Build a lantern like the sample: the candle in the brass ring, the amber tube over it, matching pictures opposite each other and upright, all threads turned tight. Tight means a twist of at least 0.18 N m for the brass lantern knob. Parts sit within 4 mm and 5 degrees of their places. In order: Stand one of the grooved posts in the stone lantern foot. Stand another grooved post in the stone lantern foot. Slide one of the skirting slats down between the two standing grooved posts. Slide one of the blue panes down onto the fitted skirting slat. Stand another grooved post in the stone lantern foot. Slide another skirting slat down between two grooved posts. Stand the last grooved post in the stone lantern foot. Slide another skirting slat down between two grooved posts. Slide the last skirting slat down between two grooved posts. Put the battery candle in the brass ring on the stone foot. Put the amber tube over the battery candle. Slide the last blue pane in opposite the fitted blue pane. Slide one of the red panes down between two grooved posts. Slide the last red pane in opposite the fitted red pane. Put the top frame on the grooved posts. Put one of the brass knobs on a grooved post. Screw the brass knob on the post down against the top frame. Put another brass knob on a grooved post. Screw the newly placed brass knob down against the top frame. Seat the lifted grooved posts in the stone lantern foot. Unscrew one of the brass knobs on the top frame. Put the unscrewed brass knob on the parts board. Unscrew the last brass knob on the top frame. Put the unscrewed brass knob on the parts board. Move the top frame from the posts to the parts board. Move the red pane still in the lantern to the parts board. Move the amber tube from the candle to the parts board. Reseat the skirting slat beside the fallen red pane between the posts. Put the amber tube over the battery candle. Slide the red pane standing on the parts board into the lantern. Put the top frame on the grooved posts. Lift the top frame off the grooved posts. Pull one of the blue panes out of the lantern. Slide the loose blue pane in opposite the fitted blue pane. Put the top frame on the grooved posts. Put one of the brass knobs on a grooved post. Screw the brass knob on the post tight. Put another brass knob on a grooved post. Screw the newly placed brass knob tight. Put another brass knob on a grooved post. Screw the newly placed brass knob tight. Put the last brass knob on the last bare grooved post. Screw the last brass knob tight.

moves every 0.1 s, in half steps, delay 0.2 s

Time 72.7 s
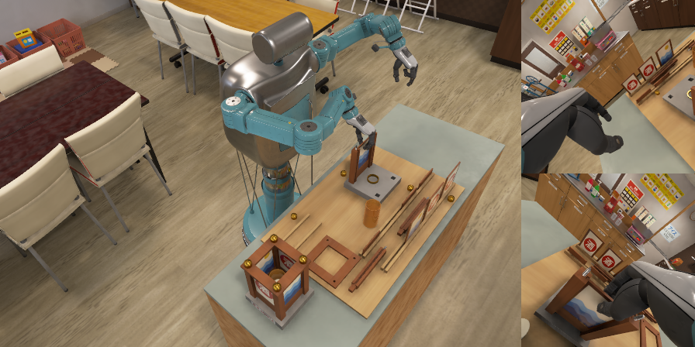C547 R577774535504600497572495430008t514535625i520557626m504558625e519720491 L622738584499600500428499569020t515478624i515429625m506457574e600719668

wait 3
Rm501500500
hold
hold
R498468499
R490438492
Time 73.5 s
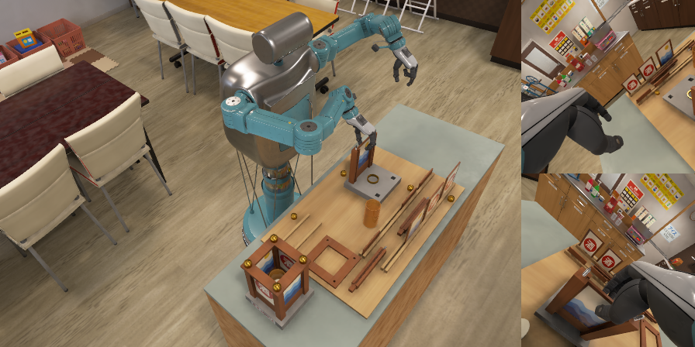C547 R578774535504600497572495430020t515530625i521564626m504564625e519720491 L622738584499600500428499569020t515478624i515429625m506457574e600719668

R464440465
R441460438e444462439
R425472423501500503500e425452430
R421474422e414462430
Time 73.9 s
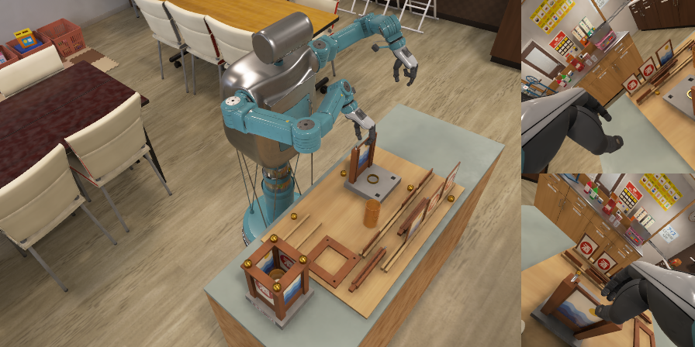C547 R574764532504600497572495430020t515530625i521564626m504564625e516716488 L622738584499600500428499569020t515478624i515429625m506457574e600719668

R422474424e408480434
R423474422501500503500e401492440
R423474422e393494445
R423474422e386494455
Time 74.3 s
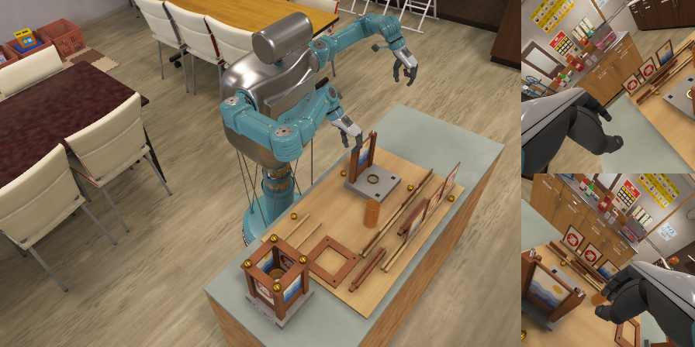C547 R558758515504600498572496430020t515530625i521564626m504564625e498708473 L622738584499600500428499569020t515478624i515429625m506457574e600719668

R423474422501500503500e378494465
R422474424
R422476424
R425474423
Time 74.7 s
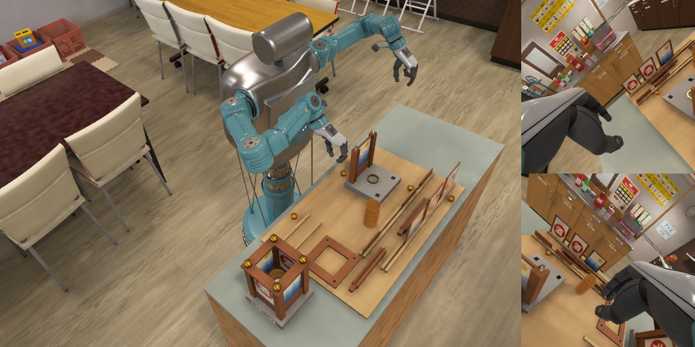C547 R542753499503600499572497431020t515530625i521564626m504564625e473707462 L622738584499600500428499569020t515478624i515429625m506457574e600719668

R423474422501500503500
R423474422
R423474422
R424474421499500502500
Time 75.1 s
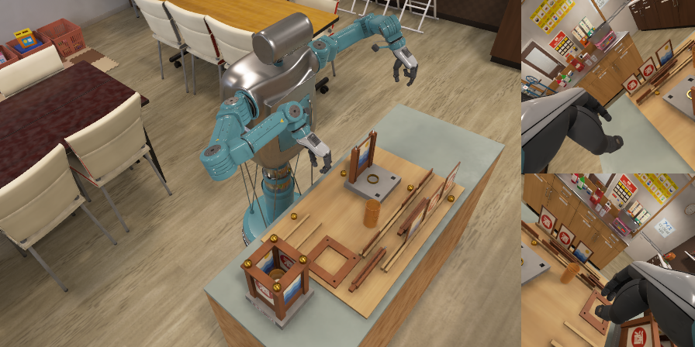C547 R525747483502600500572498431020t515530625i521564626m504564625e444710461 L622738584499600500428499569020t515478624i515429625m506457574e600720668

R423474422
R424474425501500503500
R432478432
R447482445499500502500
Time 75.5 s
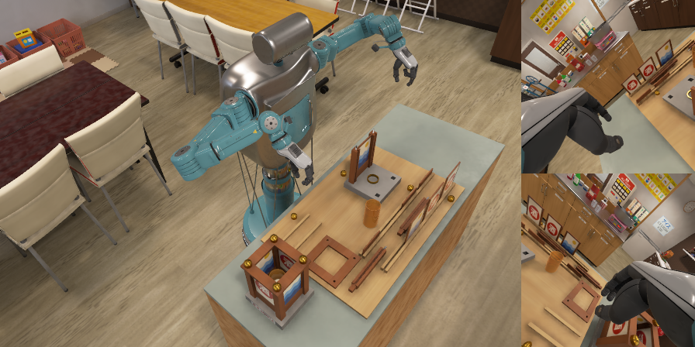C547 R509742466502600500572499431020t515530625i521564626m504564625e421715468 L622738584499600500428499569020t515478624i515429625m506457574e600720668

R469490469
R489496489
hold
hold
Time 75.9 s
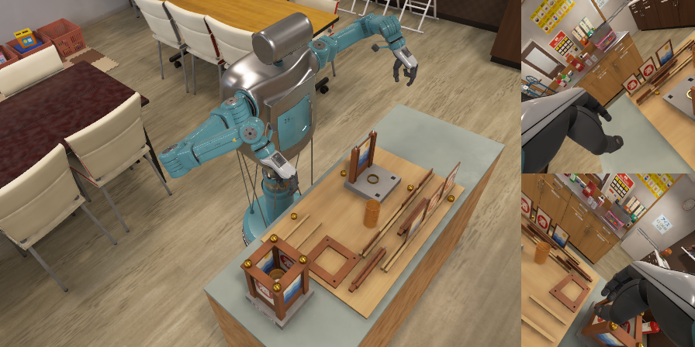C547 R497738455501600500572500431020t515530625i521564626m504564625e412718474 L622738584499600500428499569020t515478624i515429625m506457574e600720668

B500501496
B499503484
B499507468
B499511453
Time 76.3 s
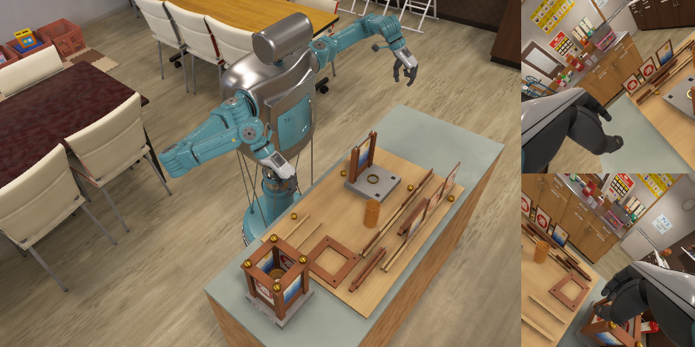C547 R496738455500600500572500431020t515530625i521564626m504564625e411718475 L622738584499600500428499569020t515478624i515429625m506457574e600720667

B498513442
B498515436
B498515434
B498514436
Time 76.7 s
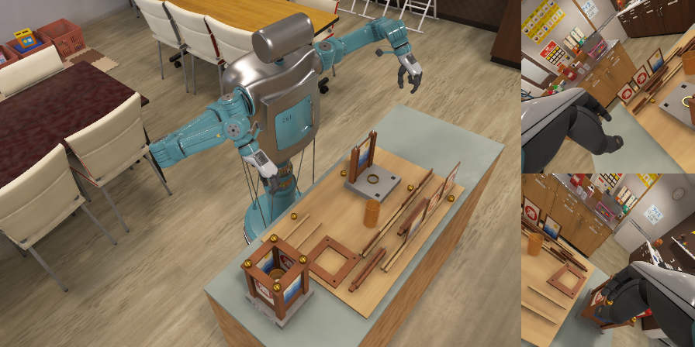C547 R484738457500600500564500423020t515530625i521564626m504564625e399718489 L623738572499600500436499577020t515478624i515429625m506457574e612720655

B498513443
B499511455
B499507469
B500503486
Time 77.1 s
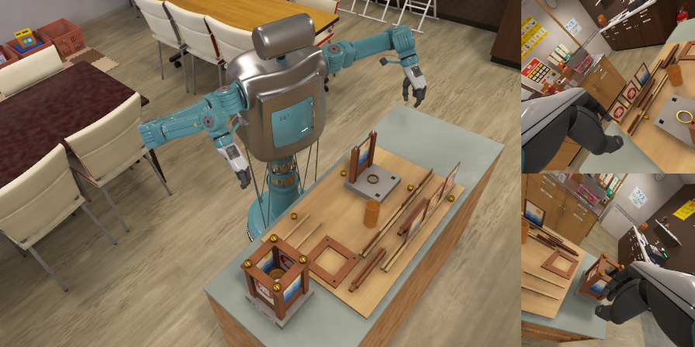C547 R460738467500600500546500411020t515530625i521564626m504564625e386718513 L620738549499600500454499589020t515478624i515429625m506457574e627720635

hold
hold
hold
hold
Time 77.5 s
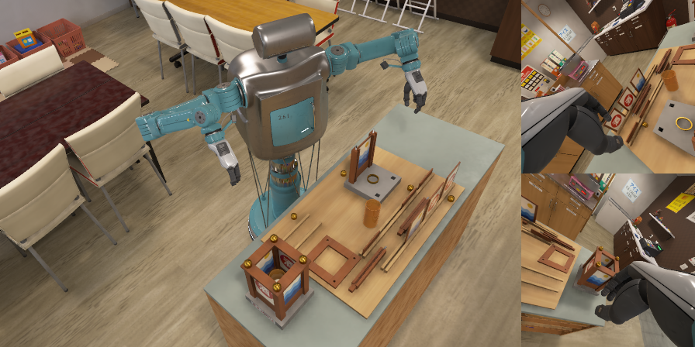C547 R454738470500600500541500409020t515530625i521564626m504564625e383718520 L619738542499600500459499591020t515478624i515429625m506457574e630720628

hold
L500464500500502500500t500499500
L500424500t500493500i500506500
L496400499499504497500t500489500i501511500
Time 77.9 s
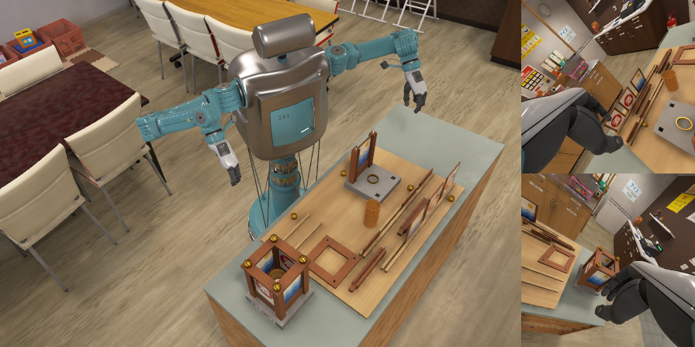C547 R455738470500600500541500409020t515530625i521564626m504564625e383718520 L619738543499600500459499591020t515478624i515429625m506457574e630720629

L492392499499506497500t500490500
Re502500501 L486388499499506497500t501495499i501505499m500500499e505462420
Re502500501 L478390496499506497500t500501500i500501500m499500500e497442432
L461398491499506497500t500499500i500502500e489426446
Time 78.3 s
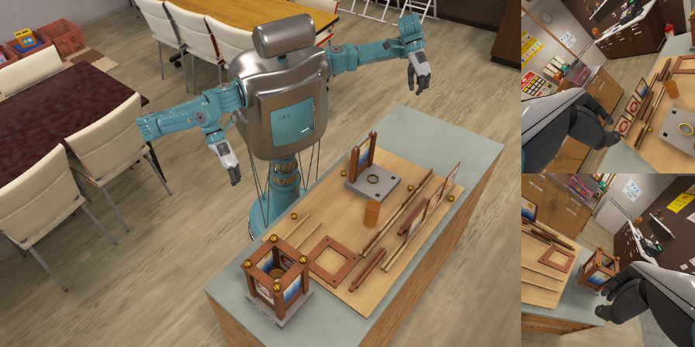C547 R455738470500600500541500409020t515530625i521564626m504564625e383718520 L618716542500600499462501593006t515468624i516438625m506457574e633718616

L443412486499506497500t501490497i501510497m500500498e482422452
L424442474499506497500t500498500i500501500m500500501e479428462
L414474456499506497500t500494498i500505498m500500499e476436467
L429494429498506499500t499504502i499495502m500500501e475444465
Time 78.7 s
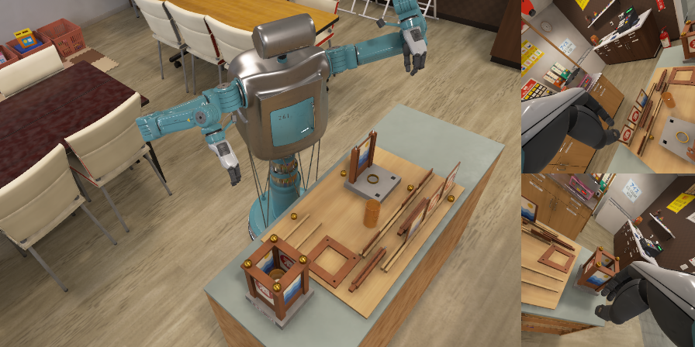C547 R455738470500600500541500409020t515530625i521564626m504564625e383718520 L609696540502600499467502594000t516463623i516444623m506457573e631703603

L453500406498506499500t500498500i500502500e474456451
L476500392498506499500t501490497i502509497m500500497e474472436
L489502386498506499500t500502501i500498501m500500501e472484429
L496502385496506499500m500500501
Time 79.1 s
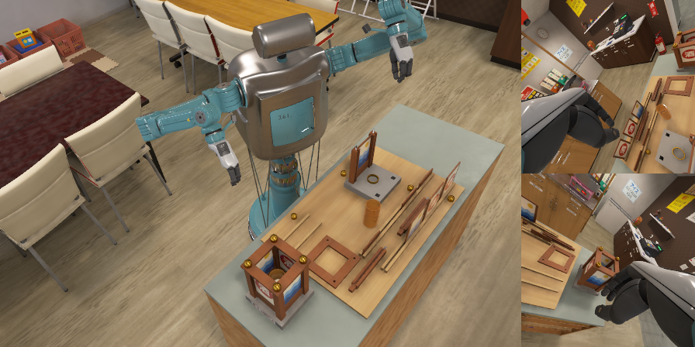C547 R455738470500600500541500409020t515530625i521564626m504564625e383717520 L595694524503600498471503596000t515463624i516443624m506457574e625691594

L502502385496506499500
L506506386496506499500
L508512387496506499500
L509526390497506497500
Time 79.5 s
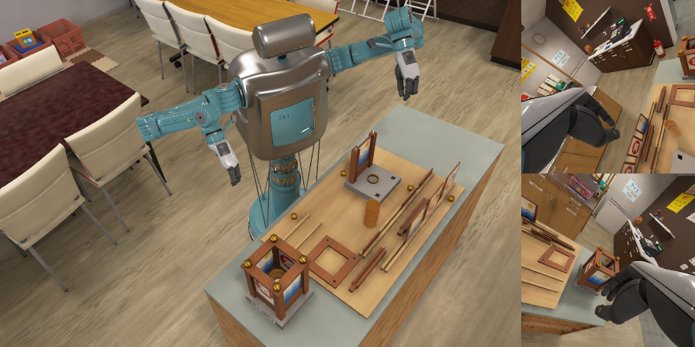C547 R455738470500600500541500409020t515530625i521564626m504564625e383718520 L595694500504600497475503597002t515465625i516441625m506457574e618688578

L511542395497506497500
L509562405496508499500
L509578416496508499500
L508592430497506497500
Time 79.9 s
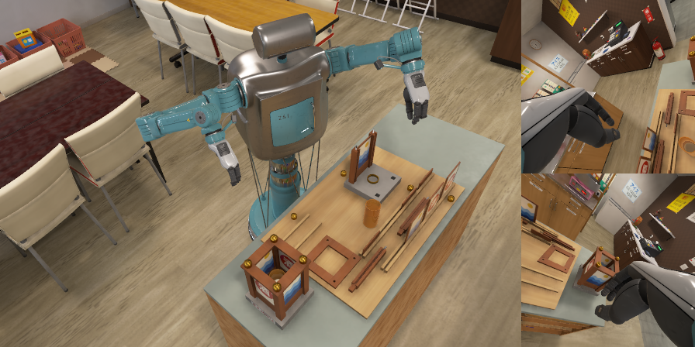C547 R455738470500600500541500409020t515530625i521564626m504564625e383718520 L596699480505600497478505598002t515466625i516441625m506456574e609689564

L507602445497506497500
L505608459498506499500
L503610471498506499500e516554493
L501612481499506497500e519550505
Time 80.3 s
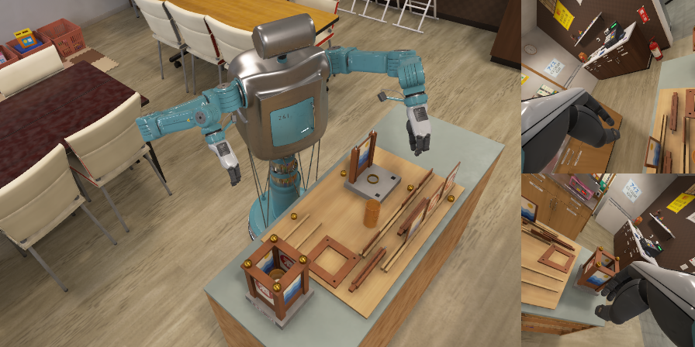C547 R455738470500600500541500409020t515530625i521564626m504564625e383718520 L597720463507600495484506599002t515466625i516441625m506456574e607699555

L501612487497506497500
L502612494498506499500
L501614498498506499500
L501614498
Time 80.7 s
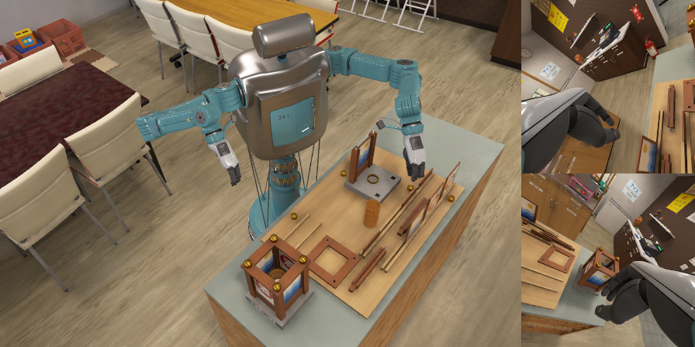C547 R455738470500600500541500409020t515530625i521564626m504564625e383717520 L597741460508599494488507599002t515466625i516441625m506456574e610710555

L500614500498504499500
L500612500499506497500e505550509
L502612501499506497500e500548504
L500612500e495552502
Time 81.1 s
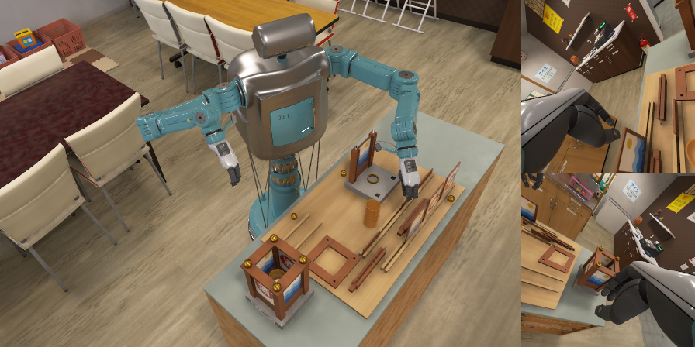C547 R455738470500600500541500409020t515530625i521564626m504564625e383718520 L597768459509599492492509599002t515466625i516441625m506456574e613724557

L499614502498504499500e491554501
L500610500498506499500
L500606500
L500592500498502499500
